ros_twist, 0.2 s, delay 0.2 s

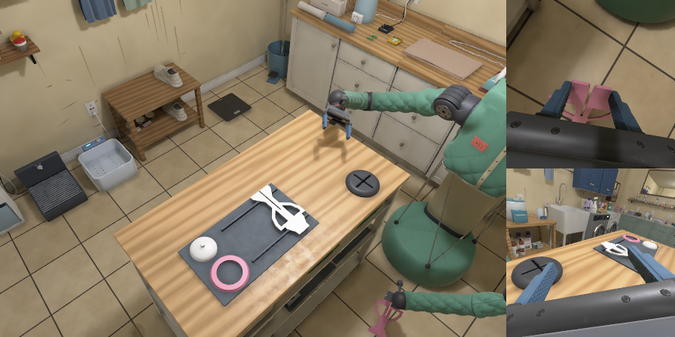R 581 -479 1049, 74 67 -9, 64 -66 40, 110. L 536 98 213, -40 -16 -90, -38 93 1, 59. Base. Camera 1595 180 2124, -42 -51 -75, -78 63 1

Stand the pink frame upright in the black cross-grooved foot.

right_twist: {linear: {x: 0.000, y: 0.000, z: 0.000}, angular: {x: 0.00, y: 0.00, z: 0.00}}
right_gripper: {position: 0.110}
left_twist: {linear: {x: 0.067, y: 0.026, z: 0.060}, angular: {x: -0.24, y: 0.59, z: 0.00}}
left_gripper: {position: 0.049}
cmd_vel: {linear: {x: 0.000, y: 0.000}, angular: {z: 0.00}}
